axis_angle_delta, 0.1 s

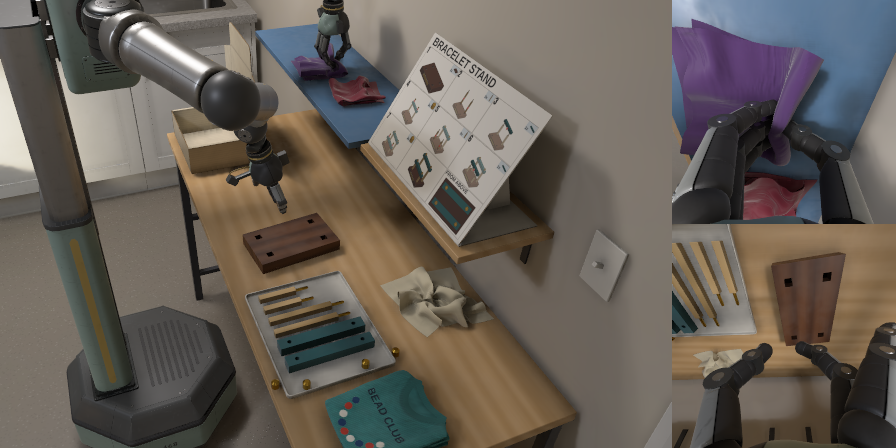R 375 -307 206, 26 0 -96, -3 100 -1, 26, tips 0 -23 145, 23 101 131, 0 21 147, -23 100 132. L 707 124 358, 7 0 -100, 100 -1 7, 0, tips 0 6 143, 23 -15 146, 0 -12 147, -23 -15 146. Base. Camera -17 -1495 1113, 33 72 -61, 92 -40 3

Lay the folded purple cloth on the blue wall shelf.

right position: 0.0 0.0 0.0; gripper: 2.6; thumb: 0.0 0.0 0.0; index: 0.0 0.2 -0.3; middle: 0.0 0.0 0.0; ring: 0.0 0.4 -0.4
left position: 0.3 0.1 0.0; rotation: -0.55 -0.83 0.04 0.5; thumb: 0.0 -0.7 -0.3; index: 0.0 0.0 0.0; middle: 0.0 1.1 -0.4; ring: 0.0 0.0 0.0
base: 0.0 0.0 0.0
